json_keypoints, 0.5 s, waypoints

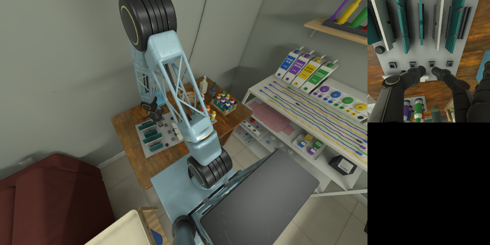R 580 3 129, 8 -13 -99, 98 -15 10, 13, tips 0 -19 175, 30 125 157, 0 17 178, -30 125 156. Camera -1 163 949, 47 -32 -82, -56 -83 0
{"arm": {"points": [570.7, 19.6, 247.3, 563.8, 6.0, 127.1, 596.1, 0.9, 130.3], "thumb": [0.0, -19.2, 175.5], "index": [30.3, 124.5, 156.9], "middle": [0.0, 17.0, 177.7], "ring": [-30.3, 125.1, 156.4]}}

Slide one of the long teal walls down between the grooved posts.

{"arm": {"points": [520.9, 113.0, 220.8, 517.1, 113.8, 99.7, 550.3, 109.2, 103.3], "thumb": [0.0, -19.6, 175.6], "index": [30.3, 124.6, 156.8], "middle": [0.0, 17.7, 177.6], "ring": [-30.3, 125.0, 156.5]}}
